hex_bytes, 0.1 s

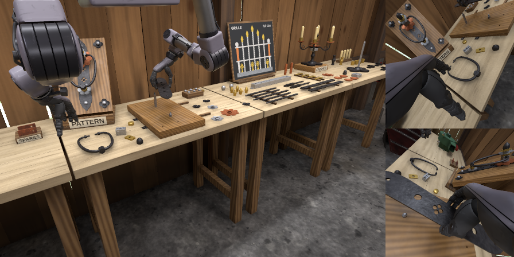R -160 339 1221, 4 100 -7, -98 2 -22, 52, tips 15 13 124, 23 80 126, 5 80 126, -14 81 122, -33 73 109. L -448 349 783, 0 100 0, 6 0 -100, 96, tips 15 12 123, 26 -105 124, 5 -106 125, -16 -106 122, -40 -102 103. Base. Camera 1323, -1 43 90, 100 3 0

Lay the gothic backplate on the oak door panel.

82D81C81E8097F573A9D9800800800800800800800800800800800800800800800800800800800800800000800800800800800800800800800800800800800800800800800800
